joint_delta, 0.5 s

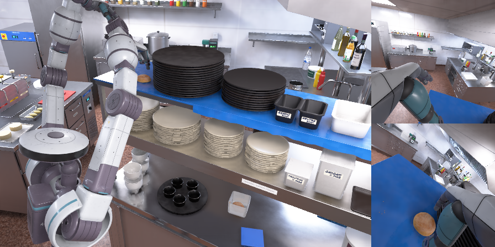R joints 155 -14 -85 42 99 -100 42, 576 305 814, 4 -15 -99, 97 23 0, 55, tips 21 7 153, 21 110 154, 8 54 93. L joints 168 46 -89 52 79 -106 64, 553 531 1022, 51 -36 -78, -59 -81 -1, 119, tips 21 14 152, 30 -130 154, 6 -130 154. Torso joints 540. Camera -107 -1055 1327, 51 70 -49, 81 -58 1

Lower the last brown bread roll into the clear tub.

R475532480590498531558501t500500500i500500500m500500500 L500500500499500500499500
